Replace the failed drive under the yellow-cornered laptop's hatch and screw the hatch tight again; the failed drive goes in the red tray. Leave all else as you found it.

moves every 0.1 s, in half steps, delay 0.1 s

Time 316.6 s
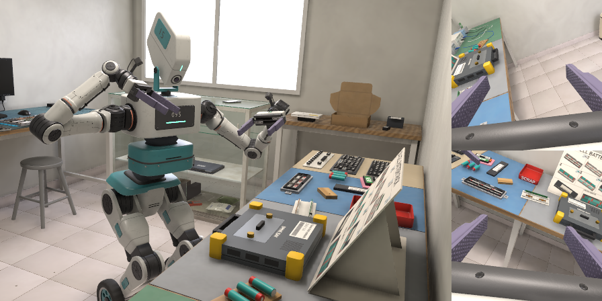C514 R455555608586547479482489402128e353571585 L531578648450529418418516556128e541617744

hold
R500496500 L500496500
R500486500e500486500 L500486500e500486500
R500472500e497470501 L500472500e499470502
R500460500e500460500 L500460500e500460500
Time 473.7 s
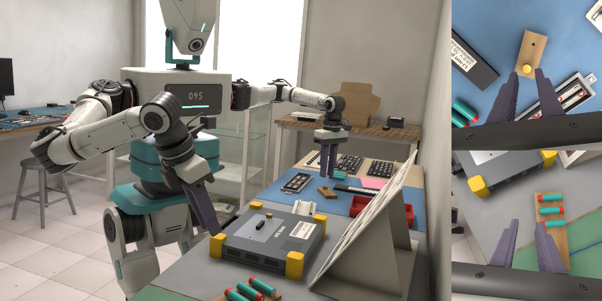C514 R497591443537591521551500414028e411558462 L600611614500600500415500447028e555538674

L500544500
L500538500
L500530500498500499472
L500516500
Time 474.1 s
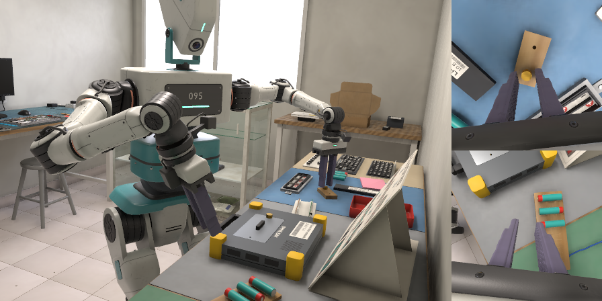C514 R497591443537591521551500414028e411558462 L600620614500600500415500447028e556538673

L502506501
hold
hold
hold
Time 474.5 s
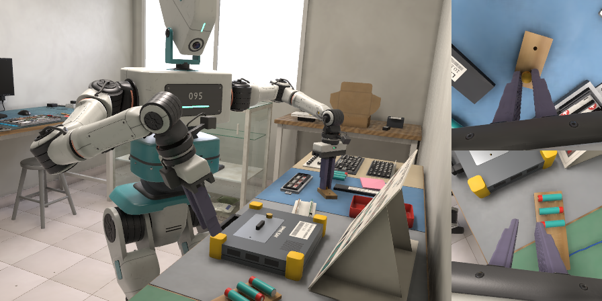C514 R497591443537591521551500414028e411558462 L600622614500600500415500447016e556537673

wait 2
L500468500e495506504
L496436495500498500500e494510506
L483418474500490500500
L467418449502482501500
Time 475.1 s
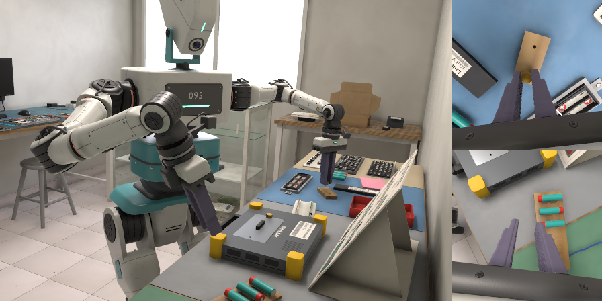C514 R497591443537591521551500414028e411558462 L600615614501600499415500447016e555538674

L452446419502474501500
L440478399499466502500
L433494392499462502500
L431498391499462502500
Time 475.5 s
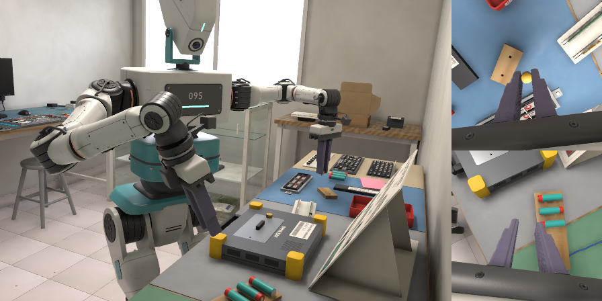C514 R497591443536591521551500414028e411558462 L590603598501600500427501432016e563538668

L432500389499462502500
L432498389499462502500
L431498391498462499500
Re500500500 L431498391498462499500e556496375
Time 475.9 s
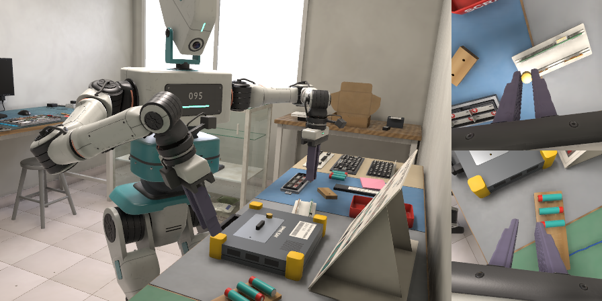C514 R497591443536591521551500414028e411558462 L575602574500600501449501414016e579538648

L434498390499462502500e544494366
L434498390499462502500e530496360
L431500391497462501500e515498361
L434498390498462499500e501496362
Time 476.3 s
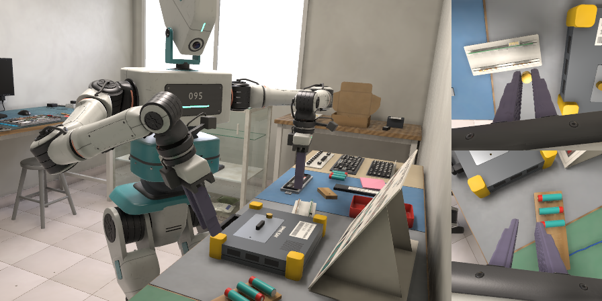C514 R497591443536591521551500414028e411558462 L560602550500600501476501403016e589538618

L432498389497462501500e487496366
L431498391497462501500e473496369
L433496392497462501500e462492377
L434496390498462499500e452492383
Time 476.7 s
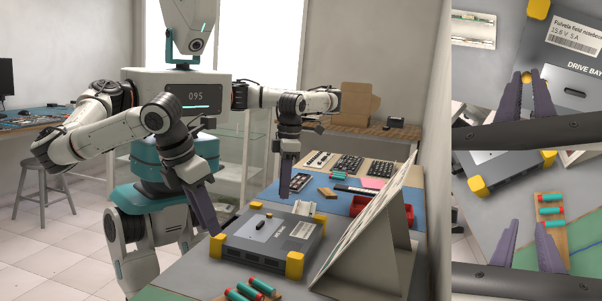C514 R497591443536591521551500414028e411558462 L545602526500600501504501400016e587537587

L434498390498462499500
L434498390497462501500
L437498397497464501500
L444502408497470501500
